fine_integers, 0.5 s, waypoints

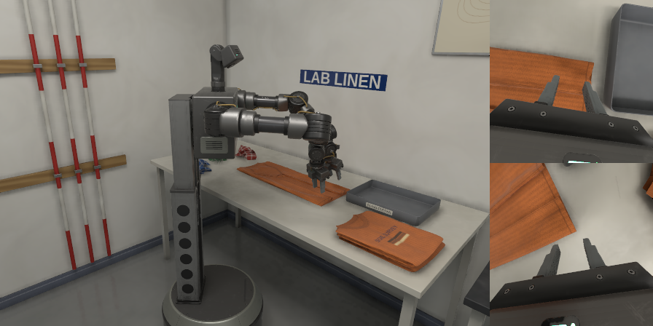R 529 -61 107, 17 23 -96, 49 -86 -12, 45. L 651 128 98, 35 35 -87, 63 -78 -7, 45. Base. Camera 196 -1554 736, -1 95 -32, 100 2 1
52896,-6127,10720,-28457,-7226,-3350,4495,65134,12831,9818,-26799,-9208,-6705,4543,0,0,0

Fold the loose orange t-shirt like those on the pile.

55509,-937,4476,-26852,-10589,-5292,4495,70095,13196,4327,-26253,-10591,-6834,4542,0,0,-4
